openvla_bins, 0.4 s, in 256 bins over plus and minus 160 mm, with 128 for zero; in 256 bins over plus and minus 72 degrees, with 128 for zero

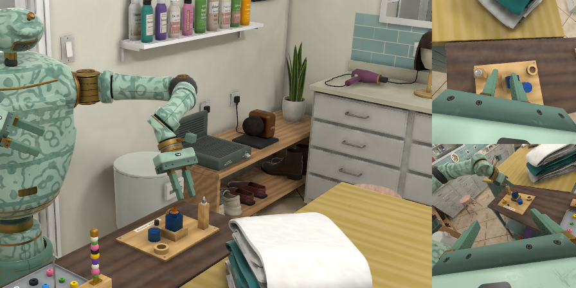R -465 -7 1648, 87 37 32, 14 44 -89, 110. L -82 136 1725, 31 94 -17, -81 16 -56, 27. Camera 822, 4 -94 -33

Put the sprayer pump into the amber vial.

128 128 128 128 128 128 255 163 114 147 130 113 123 63
